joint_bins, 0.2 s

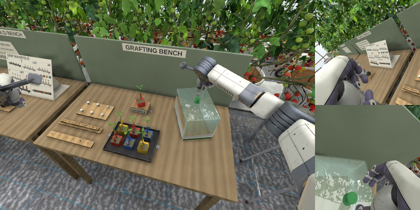R joints 65 39 -63 74 33 -81 70, 702 -337 273, 0 -1 -100, 78 -63 0, 45, tips 15 17 125, 24 77 125, 6 77 125, -10 41 66, -21 39 59. L joints 41 61 -25 127 24 -96 61, 549 375 453, 35 19 -92, -81 -43 -40, 5, tips 18 -32 107, 18 -62 108, 6 -43 74, -10 -40 66, -21 -39 59. Torso joints 881. Base. Head -9 45. Camera 132 -12 775, 70 -11 -71, -15 -99 0

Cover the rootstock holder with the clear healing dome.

126 125 128 124 126 132 129 120 128 128 128 128 128 128 128 128 128 128 128 128 127 128 128 128 128 128 127 128 128 128 15 128 128 128 128 128 128 128 128 128 128 128 128 128 128 128 128 128 128 128 128 128
